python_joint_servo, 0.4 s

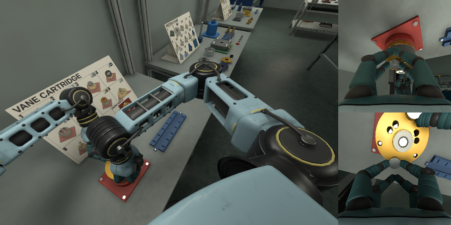R joints 82 26 -90 127 -98 92 -32, 301 -27 114, 0 0 -100, 68 -73 0, 17, tips 19 -16 130, 19 17 130, -19 6 130, -19 -4 131. L joints 80 12 -89 72 -75 102 -31, 412 19 104, -47 3 -88, -7 -100 1, 0, tips 19 3 130, 19 -7 131, -19 -17 130, -19 17 131. Torso joints 678. Base. Camera 117 -45 574, 53 -38 -76, -58 -81 0
right.servo_j([1.437, 0.451, -1.571, 2.210, -1.705, 1.599, -0.559])
right.gripper.move(0.017)
right.move_thumb(0.019, -0.016, 0.130)
right.move_index(0.019, 0.017, 0.130)
right.move_middle(-0.019, 0.006, 0.130)
right.move_ring(-0.019, -0.004, 0.131)
left.servo_j([1.405, 0.203, -1.545, 1.261, -1.309, 1.774, -0.550])
left.gripper.move(0.000)
left.move_thumb(0.019, 0.003, 0.130)
left.move_index(0.019, -0.007, 0.131)
left.move_middle(-0.019, -0.017, 0.130)
left.move_ring(-0.019, 0.017, 0.131)
torso.move(0.678)
base.move(0.000, 0.000, 0.000)

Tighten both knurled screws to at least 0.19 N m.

right.servo_j([1.439, 0.451, -1.569, 2.210, -1.704, 1.600, -0.557])
right.gripper.move(0.002)
right.move_thumb(0.019, 0.007, 0.119)
right.move_index(0.018, -0.019, 0.108)
right.move_middle(-0.019, -0.027, 0.105)
right.move_ring(-0.019, 0.030, 0.104)
left.servo_j([1.451, 0.102, -1.614, 1.188, -1.317, 1.827, -0.787])
left.move_thumb(0.019, -0.020, 0.114)
left.move_index(0.019, 0.027, 0.105)
left.move_middle(-0.019, 0.018, 0.109)
left.move_ring(-0.019, -0.019, 0.108)
